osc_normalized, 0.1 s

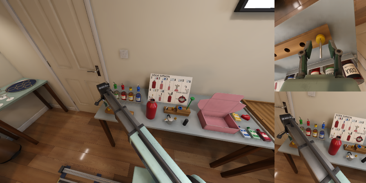R 553 561 76, 0 0 -100, 38 92 0, 46. Camera 38 185 756, 75 14 -65, 18 -98 0

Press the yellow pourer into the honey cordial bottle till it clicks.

[0.000, 0.000, -0.044, 0.000, 0.000, 0.000, 0.05]
